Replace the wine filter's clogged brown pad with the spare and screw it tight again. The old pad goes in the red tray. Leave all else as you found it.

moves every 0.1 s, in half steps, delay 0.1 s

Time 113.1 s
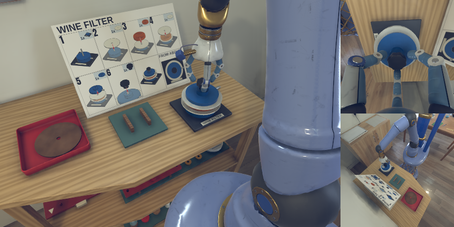C544 R528601394500600500483500598050t500467646i529517646m472517646e533496325

R500498500500390500500
R502498499500390500500
R500500500502390499500
R500500500502390499500
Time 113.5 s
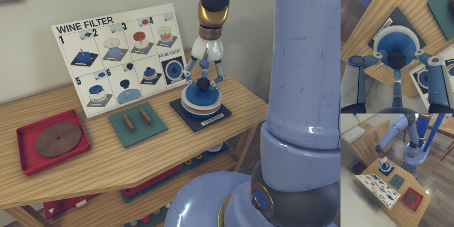C544 R528601394500600500415500553050t500467646i529517646m472517646e536496325

R500498500500390500500
R500498500499390498500
R500500500499388498500
R500500500500388500500
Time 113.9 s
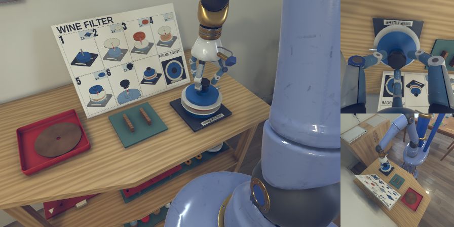C544 R528601394500600500401500483050t500467646i529517646m472517646e538496325

R500500500500390500500
R500498500502390499500
R500498500500390500500
R502500499500392500500
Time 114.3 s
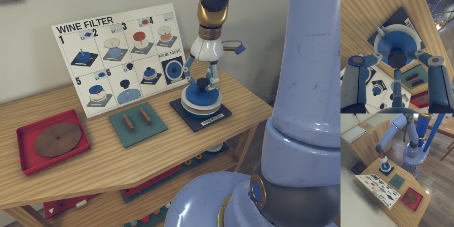C544 R528601394500600500456500410050t500467646i529517646m472517646e542496326

R500500500500394500500
R500500500500406500500t500504500i497498500m503498500e536504508
R502502499500430500500t500510500i492495500m508495500e570512516
R502500499500448500500t500511500i491494500m509494500e591518522
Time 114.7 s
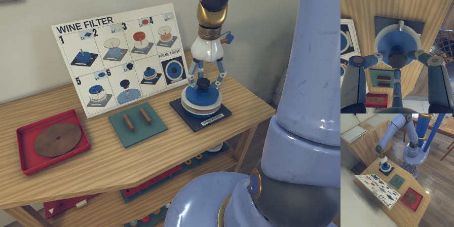C544 R528601394500600500523499403043t500471646i526515646m474515646e551497328

R500496500500460500500t500502500i499499500m501499500e584522520
R498496501501478502500t500504497i495497497m506497497
R498498501t500511494i487492493m515492492
Rt500513495i485491493m517491492
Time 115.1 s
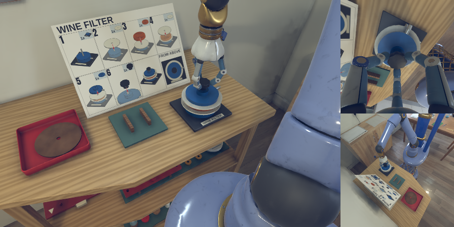C544 R528601394500600500541500409036t500474645i522513645m478513646e561500330

Rt500510496i488493494m513493494
R500498500500510500500t500512495i484491492m516491492e507502502
R500498500500536500500t500513494i482490491m518490491e509502501
R500498500500566500500t500514494
